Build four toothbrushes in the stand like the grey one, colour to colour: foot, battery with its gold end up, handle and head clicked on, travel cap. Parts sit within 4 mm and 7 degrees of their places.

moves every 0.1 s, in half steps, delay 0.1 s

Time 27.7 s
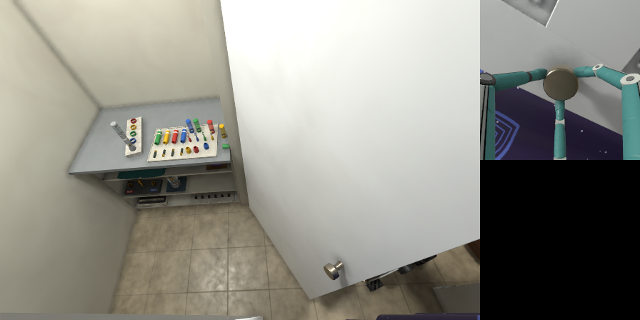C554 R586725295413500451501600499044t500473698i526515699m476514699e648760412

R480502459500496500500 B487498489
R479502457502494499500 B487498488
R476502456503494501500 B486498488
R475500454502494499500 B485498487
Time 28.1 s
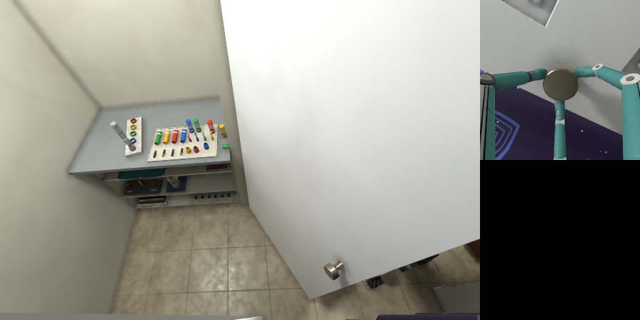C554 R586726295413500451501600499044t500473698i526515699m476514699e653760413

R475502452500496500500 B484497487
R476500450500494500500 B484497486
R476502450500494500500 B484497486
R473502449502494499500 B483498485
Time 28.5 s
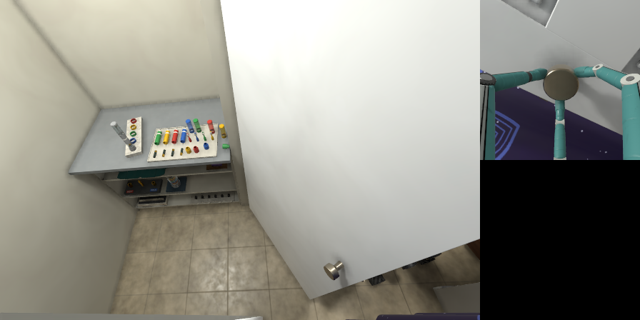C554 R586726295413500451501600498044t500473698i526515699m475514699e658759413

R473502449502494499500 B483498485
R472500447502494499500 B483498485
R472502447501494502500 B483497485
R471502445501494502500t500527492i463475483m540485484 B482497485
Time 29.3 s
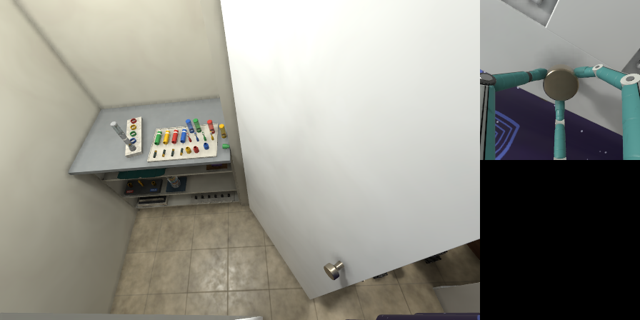C554 R586726295413500452501600499044t500473698i525515699m475514699e669756412

R469500446500494500500 B482497485
R470500448500494500500 B483497485
R470500448500494500500 B483498485
R469500450500494500500 B483498485
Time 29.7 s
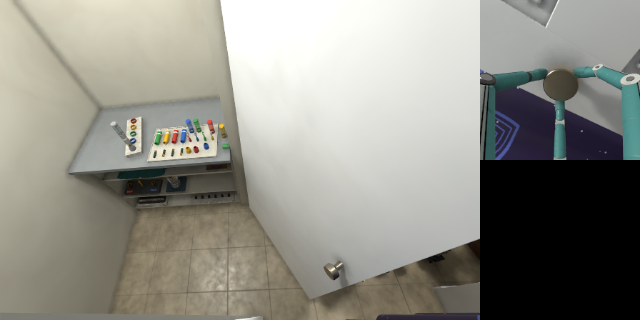C554 R586726295413500451501600499044t500473698i525515699m475514699e673754412

R469500450500494500500 B483498485
R469500450502494499500 B483497486
R470500452502494499500 B484497486
R471500454 B484497486
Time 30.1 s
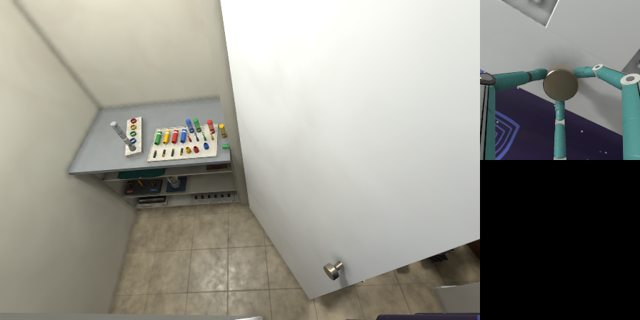C554 R585726295413500451501600499044t500473698i525515699m475514699e678751411

R472500456500496500500 B485498487
R473500459500496500500 B485498488
R474500461500496500500 B486498488
R474500461500496500500 B487498488
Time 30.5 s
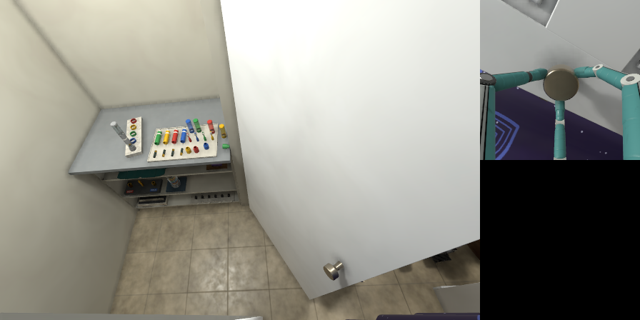C554 R585726295413500451501600499044t500473698i525515699m475514699e684748409

R476500465500496500500 B488498489
R477500467502496499500 B488498490
R477500468502496499500 B489498490
R479500472i463474483m540486484 B490498491
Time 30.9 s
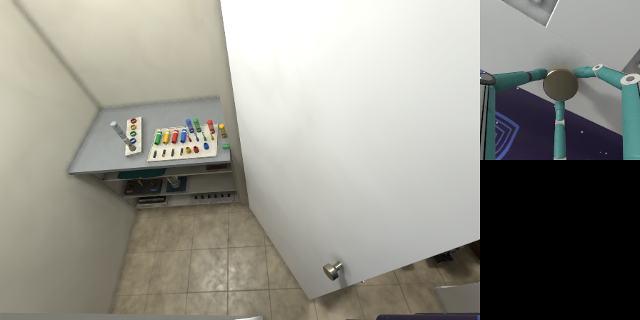C554 R585726295413500451501600499044t500473698i525515699m475514699e688745408

R480500474500498500500 B491498492
R480500478500498500500 B491499493
R483500481 B492499493
R484500483500498500500 B493499494
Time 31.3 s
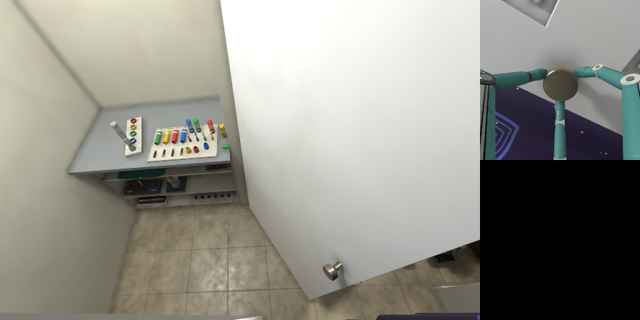C554 R585726295413500451501600499044t500473698i525515699m475514699e690743407

R485500485 B494499494
R486500489 B495499495
R488500492503500501500 B496499496
R488500497 B497499498
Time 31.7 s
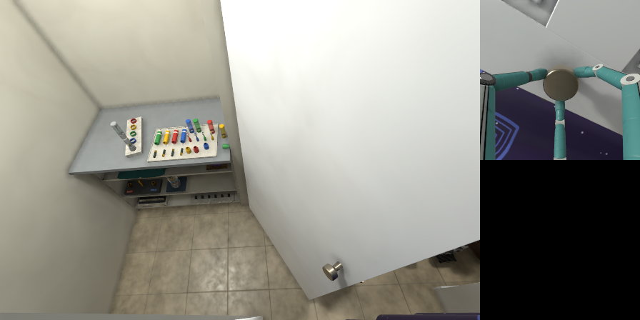C554 R584726295413500452501600499044t500473698i525515699m475514699e693742405

R489500500 B497500498
R492500501500500500500
hold
hold
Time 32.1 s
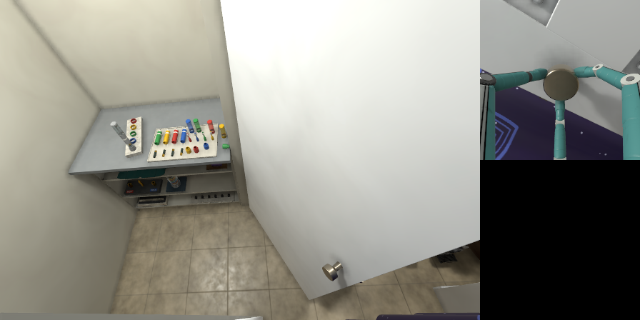C554 R584726294413500451500600499044t500473698i526515699m476514699e694741405

Ri464474483
hold
hold
R519498513500496500500
R540498526500492500500
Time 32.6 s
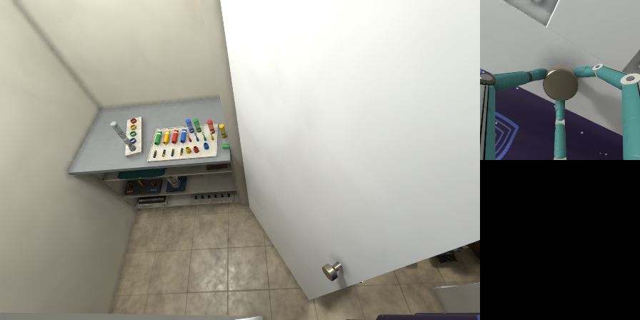C554 R584726294413500451500600499044t500473698i526514699m476515699e694741406

R561498545500488500500
R579500559500486500500
R590500574500484500500
R599500585500480500500
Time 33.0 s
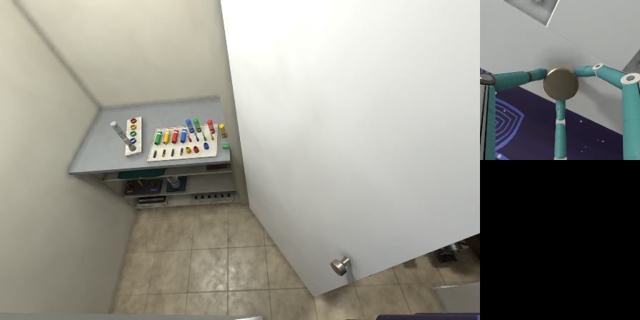C554 R594726301416500446501600499044t500473698i527514699m476515699e695745415

R604500596501478502500i462476483
R606500602501478502500
R604500607500478500500
R601500609500478500500
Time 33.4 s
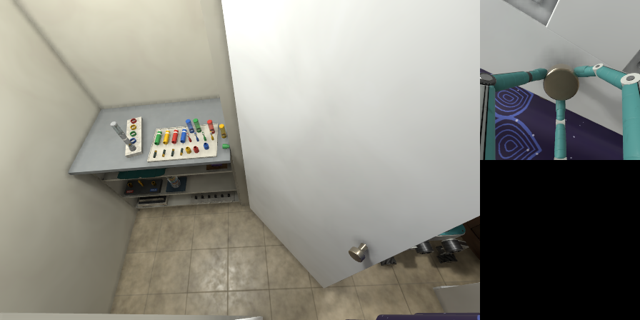C554 R613725317424500435501600499044t500473698i526514699m476515699e702748444

R596500613500476500500
R593502616501476502500
R588500619500476500500
R585502622502478499500t501526492i462476483m538484484
